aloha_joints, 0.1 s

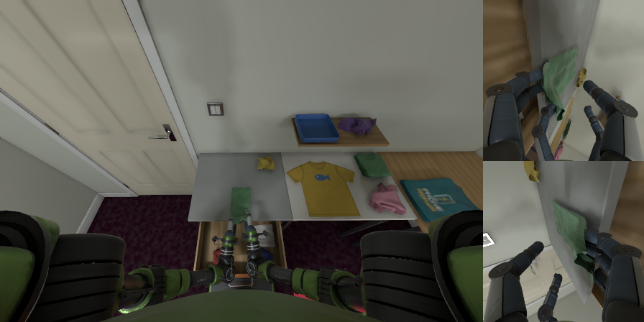R joints -72 -17 66 -119 -82 -40, 361 -31 862, 90 16 -40, -40 -1 -92, 61, tips 0 -40 145, 12 39 146, -12 39 146. L joints -78 -16 62 -114 -89 -40, 342 47 846, 91 -13 -40, 41 0 91, 62, tips 0 40 146, 12 -39 147, -12 -39 147. Torso joints 765. Base. Head 0 55. Camera 103 0 1760, 57 0 -82, 0 -100 0
[-1.367, -0.286, 1.085, -1.982, -1.561, -0.698, 0.49, 0.000, 0.040, 0.146, 0.012, -0.039, 0.147, -0.012, -0.039, 0.147, -1.253, -0.294, 1.155, -2.084, -1.440, -0.703, 0.49, 0.000, -0.040, 0.145, 0.012, 0.039, 0.146, -0.012, 0.039, 0.146, 0.765, 0.000, 0.000, 0.000, -0.001, 0.959]

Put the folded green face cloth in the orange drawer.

[-1.341, -0.280, 1.079, -1.995, -1.548, -0.692, 0.49, 0.000, 0.040, 0.146, 0.012, -0.040, 0.147, -0.012, -0.040, 0.147, -1.281, -0.281, 1.128, -2.059, -1.468, -0.705, 0.49, 0.000, -0.040, 0.145, 0.012, 0.039, 0.146, -0.012, 0.039, 0.146, 0.765, 0.000, 0.000, 0.000, -0.002, 0.959]
